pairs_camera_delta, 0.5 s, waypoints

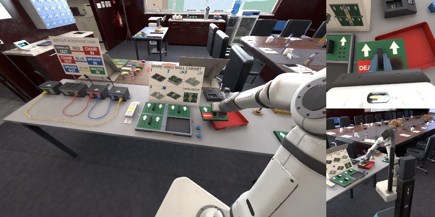R 337 15 711, 2 21 98, 100 2 -2, 13. Base. Camera 1428, 0 -70 -71

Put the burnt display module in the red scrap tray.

position x=+111 y=-6 z=+26 rotation rx=+0.0 ry=-1.3 rz=-2.1 grip=-13 | base forward=+0 left=+0 turn_left=+0.0
